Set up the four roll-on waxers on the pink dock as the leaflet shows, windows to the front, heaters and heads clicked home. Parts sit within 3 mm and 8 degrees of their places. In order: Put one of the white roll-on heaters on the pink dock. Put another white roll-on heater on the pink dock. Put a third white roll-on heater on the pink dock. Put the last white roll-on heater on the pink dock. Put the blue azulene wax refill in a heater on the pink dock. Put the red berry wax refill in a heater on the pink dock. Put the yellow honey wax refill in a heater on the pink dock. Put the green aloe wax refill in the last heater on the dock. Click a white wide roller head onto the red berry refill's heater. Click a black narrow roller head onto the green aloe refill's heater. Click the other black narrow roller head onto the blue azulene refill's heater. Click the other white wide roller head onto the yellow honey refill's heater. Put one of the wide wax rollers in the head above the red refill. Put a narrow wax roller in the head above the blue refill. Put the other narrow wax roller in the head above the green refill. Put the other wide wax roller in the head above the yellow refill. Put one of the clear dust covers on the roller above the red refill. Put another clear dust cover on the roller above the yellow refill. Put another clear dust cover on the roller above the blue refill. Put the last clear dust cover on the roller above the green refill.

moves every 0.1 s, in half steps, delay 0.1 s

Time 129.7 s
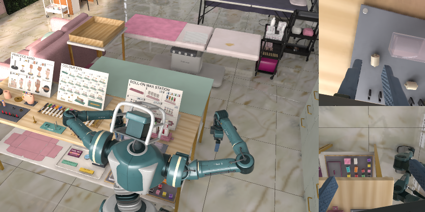C539 R592809545502600500490500400110e610766474 L440858601500600500595500468031e373789572

L499500502
L502502501500496500500
L503506500500490500500
L504506498500484500500
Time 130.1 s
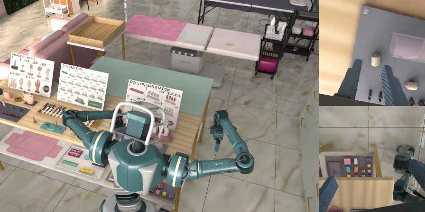C539 R592809545502600500490500400110e610766474 L440859601500600500596500471031e373789572

L504508498500482500500
L506508499500482500500
L504510498500484500500
L504514498500488500500
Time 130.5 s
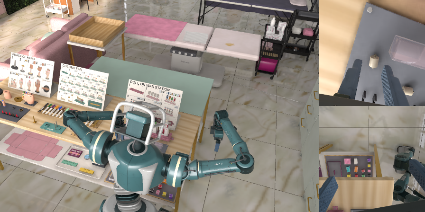C539 R592809545502600500490500400110e610766474 L441860601500600500598500483031e374790572

L501522498500494500500
L500520500500498500480
L500510500
hold
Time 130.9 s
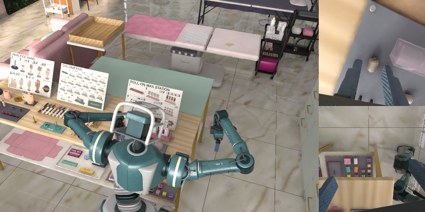C539 R592809545502600500490500400110e610766474 L441864601500600500599500487025e375791573

hold
hold
hold
L500486500
